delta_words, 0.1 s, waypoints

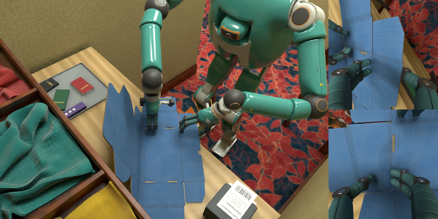R -25 890 665, 0 100 -1, 3 -1 -100, 35, tips 0 -29 144, 12 23 145, -12 24 146. L 122 900 625, -58 81 -1, 81 58 2, 54, tips 0 37 146, 12 -35 146, -12 -34 146. Base. Camera 1669, 2 77 63, 100 -2 0

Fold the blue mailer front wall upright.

R left 1 down 10 near 1 tipnear 1 open 2t500501501i500501501m500502500 L left 5 up 31 near 7 close 2t500499500i500500501m500500500 B500500500
